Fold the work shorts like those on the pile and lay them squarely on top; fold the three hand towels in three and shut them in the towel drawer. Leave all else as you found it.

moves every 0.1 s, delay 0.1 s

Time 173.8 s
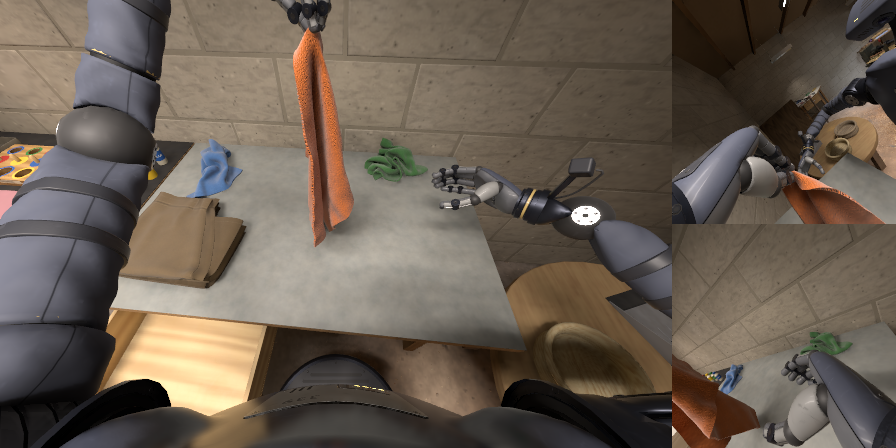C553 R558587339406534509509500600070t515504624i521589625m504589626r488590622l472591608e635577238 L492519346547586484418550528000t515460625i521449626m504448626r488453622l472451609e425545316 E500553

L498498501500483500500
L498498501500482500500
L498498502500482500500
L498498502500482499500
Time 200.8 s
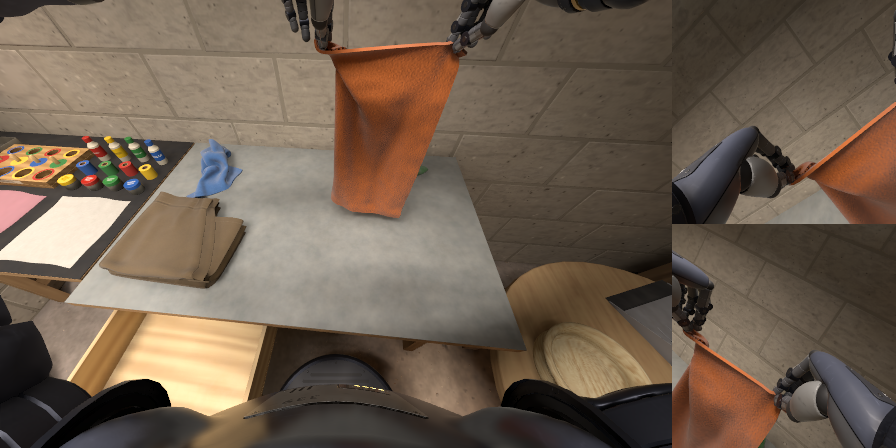C553 R548526357476583550485446583000t515541624i523552626m504548625r488547622l472550610e622507258 L495526362505587550492550414000t515460625i522449626m507446627r488453622l472451609e412508298 E500553

hold
hold
hold
hold
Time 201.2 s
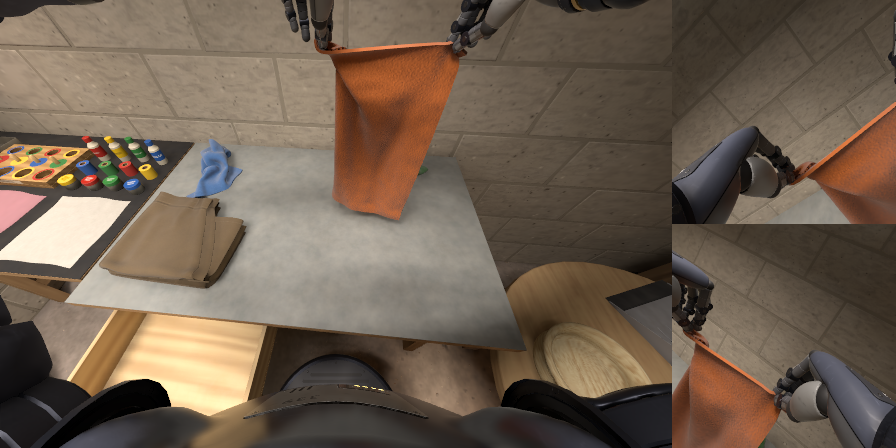C553 R548526357476583550485446583000t515541624i523552626m504548625r488547622l472550610e622507258 L495526362505587550492550414000t515460625i522449626m507446627r488453622l472451609e412508298 E500553

hold
hold
hold
hold
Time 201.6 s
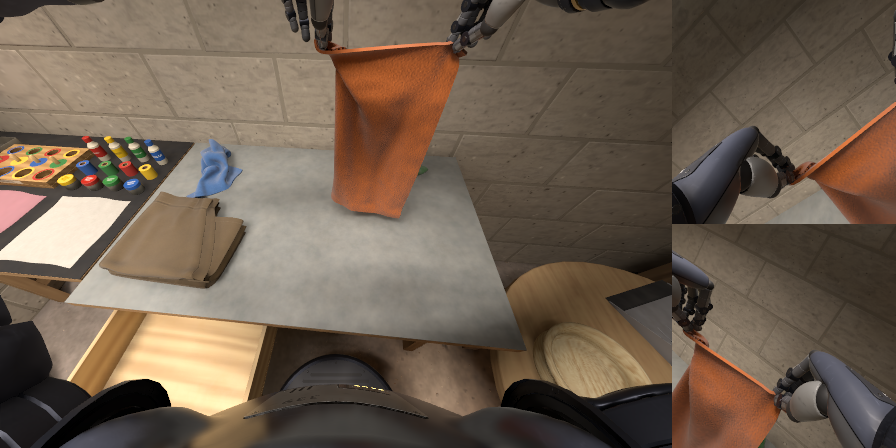C553 R548526357476583550485446583000t515541624i523552626m504548625r488547622l472550610e622507258 L495526362505587550492550414000t515460625i522449626m507446627r488453622l472451609e412508298 E500553

hold
hold
hold
hold
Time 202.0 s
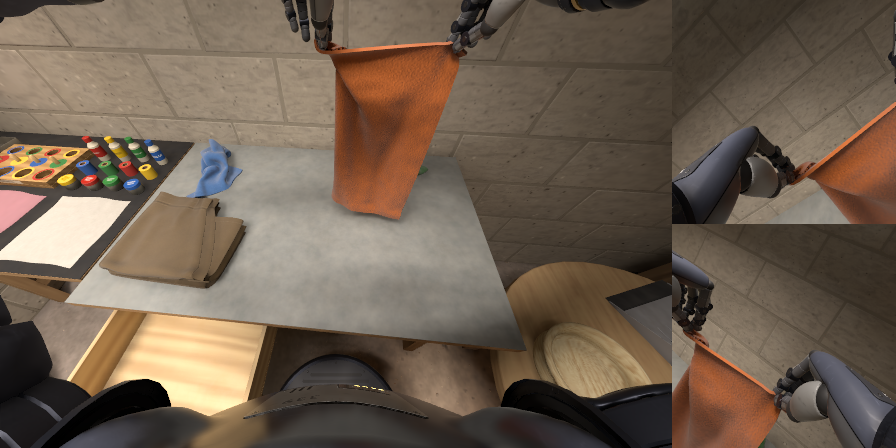C553 R548526357476583550485446583000t515541624i523552626m504548625r488547622l472550610e622507258 L495526362505587550492550414000t515460625i522449626m507446627r488453622l472451609e412508298 E500553

hold
hold
hold
hold
